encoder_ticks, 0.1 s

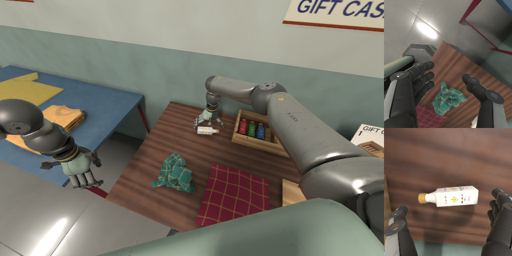R joints 82 18 -110 43 -68 11 45, 671 -240 862, 0 1 -100, 28 96 1, 126, tips 0 -89 136, 23 87 138, 0 87 138, -23 87 138. L joints 123 58 -131 128 -70 6 -26, 410 302 1015, -1 0 -100, 100 -1 -1, 56, tips 0 38 145, 23 -36 146, 0 -36 146, -23 -36 146. Torso joints 810. Base. Head -12 50. Camera 131 -15 1533, 63 -13 -77, -21 -98 0
2983,2248,792,2537,1273,2178,2565,126,0,-89,136,23,87,138,0,87,138,-23,87,138,3447,2711,556,3508,1247,2112,1756,56,0,38,145,23,-36,146,0,-36,146,-23,-36,146,810,0,0,2048,1911,2616

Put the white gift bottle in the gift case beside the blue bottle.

2957,2229,783,2499,1298,2181,2550,126,0,-86,138,23,85,140,0,85,140,-23,85,140,3447,2711,556,3508,1247,2112,1756,55,0,38,145,23,-36,146,0,-36,146,-23,-36,146,810,0,0,2048,1911,2616
